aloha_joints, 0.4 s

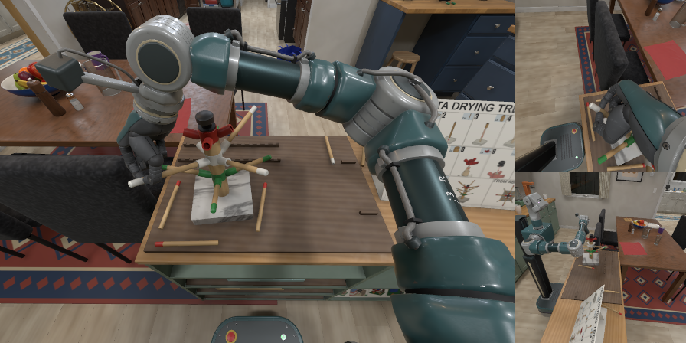R joints 97 9 -75 101 103 -76 47, 342 198 246, -50 -3 -87, 50 81 -32, 1, tips 18 35 106, 19 56 108, 7 45 63, -10 42 56, -22 41 51. Torso joints 618. Base. Head 0 50. Camera 131 -1 535, 64 0 -77, 0 -100 0
[1.685, 0.155, -1.315, 1.761, 1.804, -1.329, 0.826, 0.01, 0.018, 0.035, 0.106, 0.019, 0.056, 0.108, 0.007, 0.045, 0.063, -0.010, 0.042, 0.056, -0.022, 0.041, 0.051, 0.618, 0.000, 0.000, 0.000, -0.001, 0.873]

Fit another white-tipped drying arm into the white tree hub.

[1.677, 0.164, -1.317, 1.760, 1.801, -1.329, 0.812, 0.00, 0.018, 0.041, 0.102, 0.020, 0.049, 0.104, 0.007, 0.045, 0.063, -0.010, 0.043, 0.056, -0.021, 0.041, 0.051, 0.618, 0.000, 0.000, 0.000, -0.003, 0.872]
